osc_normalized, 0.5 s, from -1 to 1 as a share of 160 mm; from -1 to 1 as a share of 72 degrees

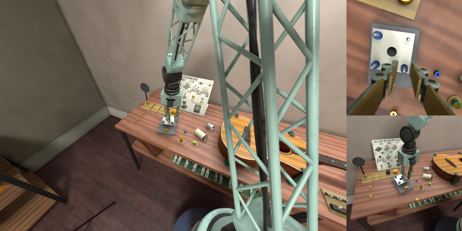R 643 164 77, 0 0 -100, -28 -96 0, 32. Base. Head -5 42. Camera 63 203 653, 74 -6 -67, -8 -100 0

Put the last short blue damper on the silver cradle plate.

[-0.021, -0.029, 0.173, 0.000, 0.000, 0.000, 0.63, 0.000, 0.000, 0.000, 0.000, 0.000]
